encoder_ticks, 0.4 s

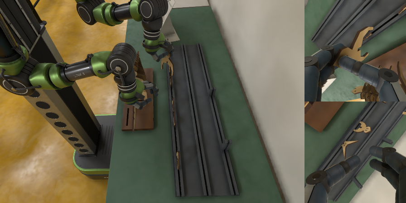R joints 3 -18 125 -11 -106 -54, 399 -207 220, 42 33 -84, 51 68 52, 13, tips 0 -1 142, 12 29 147, -12 30 147. L joints -35 9 103 14 -112 84, 466 -3 252, 35 30 -89, -63 -63 -46, 0, tips 0 -13 132, 12 -25 151, -12 -25 151. Torso joints 817. Base. Camera 451 -653 810, -6 59 -80, 100 0 -7
2077,1842,3465,1921,846,1431,13,0,-1,142,12,29,147,-12,30,147,1648,2150,3220,2203,776,3005,0,0,-13,132,12,-25,151,-12,-25,151,817,0,0,2048

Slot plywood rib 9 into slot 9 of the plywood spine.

2216,1938,3319,1928,848,1607,13,0,-1,142,12,29,147,-12,30,147,1492,2202,3231,2206,791,3490,0,0,-21,126,12,-13,148,-12,-13,148,817,0,0,2048
